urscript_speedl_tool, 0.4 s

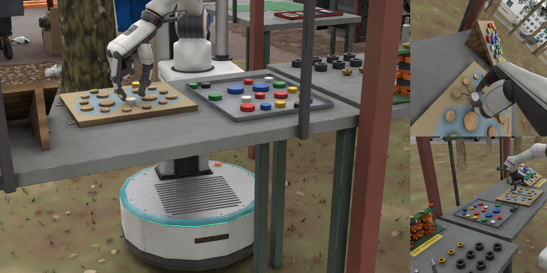R -209 429 1505, 0 100 -1, -86 0 -51, 19, tips 21 38 177, 22 94 178, 9 63 89, -14 59 80, -31 59 73. Camera 483, -1 35 94, 100 1 0

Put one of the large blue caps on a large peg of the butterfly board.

speedl(in_tool([0.012, -0.183, -0.046, 0.00, 0.00, -0.01]), a=5)
rq_move(188)
set_thumb([0.000, -0.028, 0.000])
set_index([-0.002, 0.027, 0.000])
set_middle([0.000, 0.000, 0.024])
set_ring([0.000, -0.004, 0.027])
set_little([0.000, -0.007, 0.024])
